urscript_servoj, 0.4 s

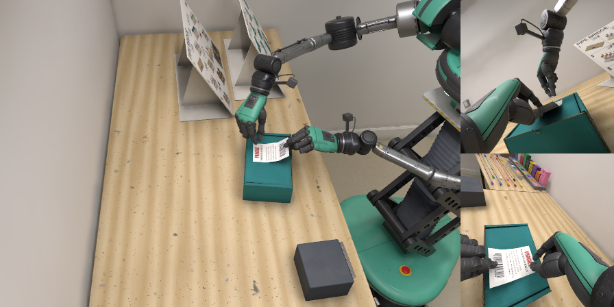R joints 65 36 -53 68 77 -61 -1, 639 -175 114, -13 22 -97, 91 42 -2, 0, tips 15 37 125, 16 56 126, 6 44 74, -10 41 66, -21 39 60. L joints 23 4 -49 90 -60 -31 80, 561 -119 109, 73 -34 -59, -59 12 -80, 0, tips 16 -40 124, 17 -51 125, 6 -45 65, -10 -41 58, -22 -41 53. Torso joints 271. Base. Camera 1058 620 1001, -26 -63 -73, -93 37 2
servoj([1.1392, 0.6357, -0.9289, 1.1873, 1.3353, -1.0618, -0.0185]) # right
rq_move(255) # right
set_thumb([0.015, 0.037, 0.125]) # right
set_index([0.016, 0.056, 0.126]) # right
set_middle([0.006, 0.044, 0.074]) # right
set_ring([-0.010, 0.041, 0.066]) # right
set_little([-0.021, 0.039, 0.060]) # right
servoj([0.3985, 0.0678, -0.8566, 1.5780, -1.0549, -0.5386, 1.3990]) # left
rq_move(255) # left
set_thumb([0.016, -0.040, 0.124]) # left
set_index([0.017, -0.051, 0.125]) # left
set_middle([0.006, -0.045, 0.065]) # left
set_ring([-0.010, -0.041, 0.058]) # left
set_little([-0.022, -0.041, 0.053]) # left
set_torso([0.271])
set_base([0.000, 0.000, 0.0000])

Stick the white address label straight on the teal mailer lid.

servoj([1.1401, 0.5679, -0.9796, 1.1162, 1.3126, -0.9918, -0.0220]) # right
set_thumb([0.015, 0.038, 0.125]) # right
servoj([0.3896, 0.0699, -0.8555, 1.5746, -1.0760, -0.5323, 1.4168]) # left
set_thumb([0.015, -0.045, 0.122]) # left
set_index([0.018, -0.045, 0.123]) # left
set_middle([0.006, -0.045, 0.064]) # left
set_ring([-0.010, -0.041, 0.057]) # left
set_little([-0.021, -0.040, 0.053]) # left
set_base([0.000, 0.000, 0.0003])
